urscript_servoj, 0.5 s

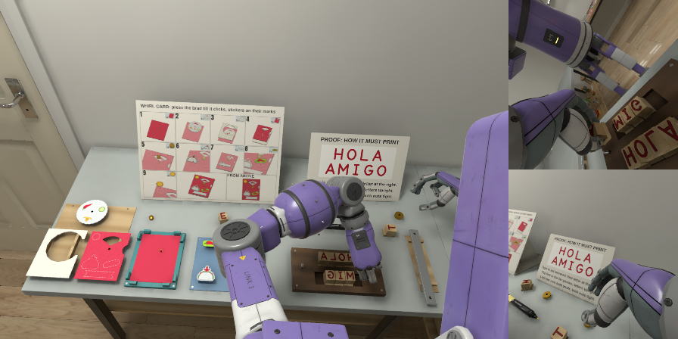R joints 114 57 -114 87 111 -15 14, 603 -210 132, 6 49 -87, 98 14 14, 36, tips 15 21 125, 24 72 125, 6 72 125, -10 41 66. L joints 87 20 -76 81 109 -86 -126, 410 -41 81, 5 -44 -90, 99 12 0, 22, tips 15 -28 124, 24 -64 125, 7 -64 125, -11 -43 56. Torso joints 457. Base. Camera -17 260 894, 67 -1 -74, 4 -100 5
servoj([1.9872, 0.9919, -1.9972, 1.5270, 1.9372, -0.2645, 0.2399]) # right
rq_move(159) # right
set_thumb([0.015, 0.021, 0.125]) # right
set_index([0.024, 0.072, 0.125]) # right
set_middle([0.006, 0.072, 0.125]) # right
set_ring([-0.010, 0.041, 0.066]) # right
servoj([1.5100, 0.3546, -1.3329, 1.4183, 1.9102, -1.5055, -2.1957]) # left
rq_move(198) # left
set_thumb([0.015, -0.028, 0.124]) # left
set_index([0.024, -0.064, 0.125]) # left
set_middle([0.007, -0.064, 0.125]) # left
set_ring([-0.011, -0.043, 0.056]) # left
set_torso([0.457])
set_base([0.000, 0.000, 0.0000])

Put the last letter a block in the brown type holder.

rq_move(158) # right
set_thumb([0.015, 0.020, 0.125]) # right
servoj([1.4820, 0.3194, -1.3570, 1.3390, 1.8843, -1.5684, -2.3408]) # left
rq_move(238) # left
set_thumb([0.016, -0.042, 0.120]) # left
set_index([0.023, -0.057, 0.124]) # left
set_middle([0.006, -0.060, 0.123]) # left
